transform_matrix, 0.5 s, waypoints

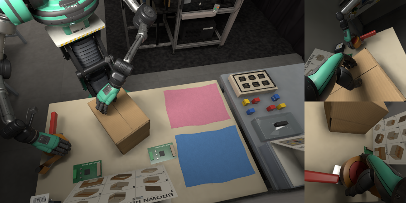R 428 -397 887, -16 -18 -97, 69 68 -24, 96, tips 15 -7 123, 21 113 119, 4 114 122, -13 110 120, -28 106 101. L 457 -88 1007, -1 0 -100, -2 100 0, 46, tips 16 -18 124, 21 -77 125, 4 -80 125, -12 -83 121, -27 -85 110. Base. Camera 906 -169 1711, -41 31 -86, 60 80 0
right matrix: -0.702 0.693 -0.164 0.428 0.712 0.679 -0.179 -0.397 -0.012 -0.242 -0.970 0.887; gripper: 0.096; thumb: 0.015 -0.007 0.123; index: 0.021 0.113 0.119; middle: 0.004 0.114 0.122; ring: -0.013 0.110 0.120; little: -0.028 0.106 0.101
left matrix: -1.000 -0.017 -0.005 0.457 -0.017 1.000 -0.005 -0.088 0.006 -0.005 -1.000 1.007; gripper: 0.046; thumb: 0.016 -0.018 0.124; index: 0.021 -0.077 0.125; middle: 0.004 -0.080 0.125; ring: -0.012 -0.083 0.121; little: -0.027 -0.085 0.110
base: 0.000 0.000 0.000

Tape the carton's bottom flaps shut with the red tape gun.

right matrix: -0.702 0.691 -0.174 0.432 0.713 0.679 -0.178 -0.388 -0.005 -0.249 -0.968 0.927; gripper: 0.089; thumb: 0.014 0.027 0.125; index: 0.020 0.095 0.123; middle: 0.005 0.094 0.125; ring: -0.011 0.102 0.122; little: -0.028 0.107 0.100
left matrix: -1.000 -0.018 0.004 0.458 -0.018 1.000 0.008 -0.084 -0.005 0.008 -1.000 0.997; gripper: 0.055; thumb: 0.015 -0.012 0.125; index: 0.021 -0.081 0.125; middle: 0.004 -0.082 0.125
